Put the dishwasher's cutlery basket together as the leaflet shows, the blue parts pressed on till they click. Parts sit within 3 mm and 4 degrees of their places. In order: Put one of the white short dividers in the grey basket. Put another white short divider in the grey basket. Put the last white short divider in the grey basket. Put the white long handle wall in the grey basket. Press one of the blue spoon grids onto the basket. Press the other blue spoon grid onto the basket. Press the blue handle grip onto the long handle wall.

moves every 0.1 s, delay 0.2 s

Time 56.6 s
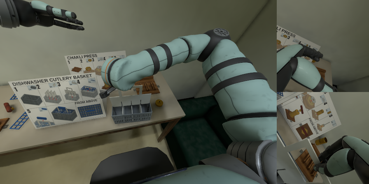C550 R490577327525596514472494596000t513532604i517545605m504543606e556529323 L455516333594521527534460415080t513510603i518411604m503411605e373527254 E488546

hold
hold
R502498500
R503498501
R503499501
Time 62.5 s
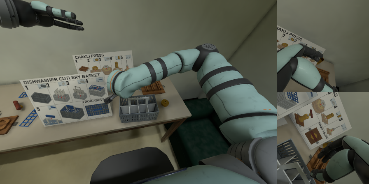C550 R489589329524596512473495596026t512520605i518559605m504559605e554539324 L455516333594522527534460415080t513510603i518411604m503411605e372527253 E488546

B504558516
B505562517
B505564518
B505567519
B505569519
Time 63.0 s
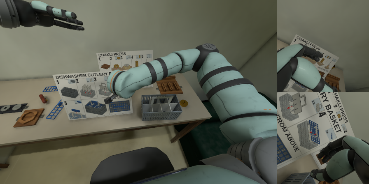C550 R489589329524596512473495596026t512520605i518559605m504559605e555539325 L455516333594522527534460415080t513510603i518411604m503411605e373527254 E488546

B505570519
B505569519
B505568519
B505566518
B505563517
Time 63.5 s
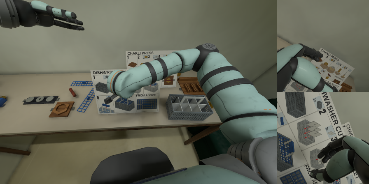C550 R490589328524596512473495596026t512520605i518559605m504559605e556539325 L455516333594521527534460415080t513510603i518411604m503411605e374527254 E488546

B504559516
B504555515
B504549514
B503543512
B503536510
